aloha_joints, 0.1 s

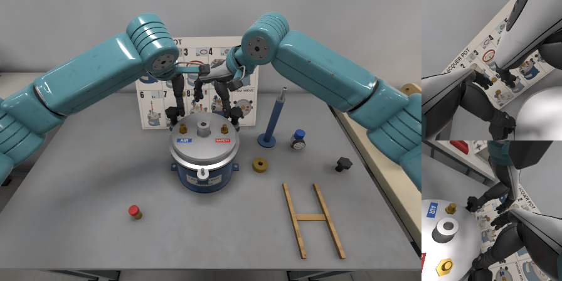R joints 86 20 -66 85 67 -70 11, 589 -5 943, 0 1 -100, 65 76 1, 87, tips 17 -3 125, 21 99 126, 4 99 125. L joints 85 22 -67 93 41 -93 65, 612 91 944, 0 0 -100, -100 -9 0, 90, tips 25 6 124, 22 -99 126, 4 -99 126. Torso joints 233. Base. Head 0 50. Camera 176 1 1282, 64 0 -77, 0 -100 0
[1.492, 0.382, -1.168, 1.619, 0.715, -1.621, 1.132, 0.94, 0.025, 0.006, 0.124, 0.022, -0.099, 0.126, 0.004, -0.099, 0.126, 1.498, 0.340, -1.153, 1.484, 1.169, -1.219, 0.189, 0.91, 0.017, -0.003, 0.125, 0.021, 0.099, 0.126, 0.004, 0.099, 0.125, 0.233, 0.000, 0.000, 0.000, -0.002, 0.873]

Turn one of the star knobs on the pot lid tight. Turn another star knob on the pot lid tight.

[1.473, 0.438, -1.154, 1.699, 0.726, -1.642, 1.144, 0.94, 0.016, 0.006, 0.125, 0.021, -0.098, 0.126, 0.004, -0.099, 0.126, 1.502, 0.344, -1.150, 1.472, 1.182, -1.223, 0.160, 1.00, 0.003, -0.013, 0.121, 0.021, 0.099, 0.126, 0.004, 0.098, 0.125, 0.232, 0.000, 0.000, 0.000, -0.002, 0.872]
